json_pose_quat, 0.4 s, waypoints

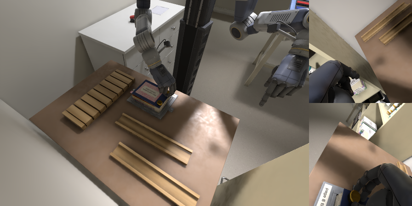R 357 142 68, 1 5 -100, 13 99 5, 12, tips 16 34 123, 24 66 125, 6 56 122, -10 43 56, -22 42 51. L 230 470 190, 0 0 -100, -99 -11 0, 63, tips 15 7 124, 15 -99 126, 6 -44 74, -10 -40 66, -21 -39 59. Base. Camera 742 383 571, -48 -38 -79, -63 77 1
{"right": {"position": [0.357, 0.142, 0.068], "rotation": [0.002, 0.066, 0.998, 0.023], "gripper": 0.012, "thumb": [0.016, 0.034, 0.123], "index": [0.024, 0.066, 0.125], "middle": [0.006, 0.056, 0.122], "ring": [-0.010, 0.043, 0.056], "little": [-0.022, 0.042, 0.051]}, "left": {"position": [0.230, 0.470, 0.190], "rotation": [0.002, 0.743, -0.669, 0.001], "gripper": 0.063, "thumb": [0.015, 0.007, 0.124], "index": [0.015, -0.099, 0.126], "middle": [0.006, -0.044, 0.074], "ring": [-0.010, -0.040, 0.066], "little": [-0.021, -0.039, 0.059]}, "base": [0.000, 0.000, 0.000]}

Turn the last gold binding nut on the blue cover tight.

{"right": {"position": [0.356, 0.143, 0.068], "rotation": [0.000, 0.062, 0.998, 0.024], "gripper": 0.014, "thumb": [0.016, 0.032, 0.123], "index": [0.025, 0.068, 0.125], "middle": [0.006, 0.058, 0.123], "little": [-0.022, 0.042, 0.050]}, "left": {"rotation": [0.003, 0.744, -0.668, 0.000], "thumb": [0.015, 0.006, 0.124], "ring": [-0.010, -0.041, 0.064], "little": [-0.022, -0.039, 0.059]}}
